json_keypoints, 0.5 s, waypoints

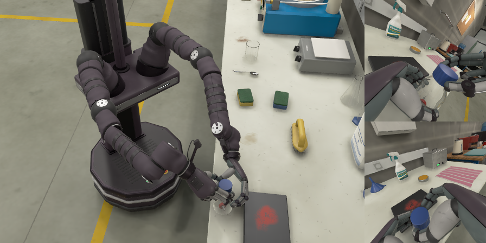R 889 -126 137, 14 69 -71, 98 -21 0, 55, tips 15 7 140, 24 77 140, 7 77 141, -9 32 70, -22 32 63. L 888 -118 60, 27 -87 -42, -96 -29 0, 62, tips 15 -3 140, 21 -79 141, 4 -80 141, -12 -79 136, -28 -75 121. Camera 1390 -688 1209, -56 43 -71, 61 79 -1
{"right": {"points": [872.4, -209.0, 222.7, 852.5, -118.7, 137.4, 926.3, -134.3, 137.0], "thumb": [14.9, 6.8, 139.7], "index": [23.9, 77.1, 140.3], "middle": [6.8, 77.3, 140.6], "ring": [-8.8, 32.2, 69.6], "little": [-22.0, 31.9, 62.5]}, "left": {"points": [856.2, -14.5, 110.9, 849.1, -130.3, 59.9, 927.1, -106.4, 59.9], "thumb": [15.1, -2.6, 140.1], "index": [20.9, -78.8, 140.8], "middle": [4.3, -79.6, 140.6], "ring": [-12.2, -79.3, 136.2], "little": [-27.6, -74.9, 121.0]}}

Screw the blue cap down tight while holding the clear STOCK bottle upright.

{"right": {"points": [872.3, -208.6, 222.6, 857.4, -119.3, 137.3, 921.6, -132.9, 137.1], "thumb": [15.0, 7.5, 139.8], "index": [23.9, 68.4, 140.3], "middle": [6.7, 67.4, 140.5], "ring": [-8.8, 32.7, 69.2], "little": [-22.1, 32.0, 62.0]}, "left": {"points": [856.1, -13.8, 111.4, 856.0, -127.2, 59.8, 920.3, -107.4, 60.0], "thumb": [15.8, -32.6, 136.1], "index": [20.0, -60.8, 137.3], "middle": [4.6, -68.6, 137.6], "ring": [-12.5, -75.3, 135.1], "little": [-27.7, -74.7, 120.9]}}
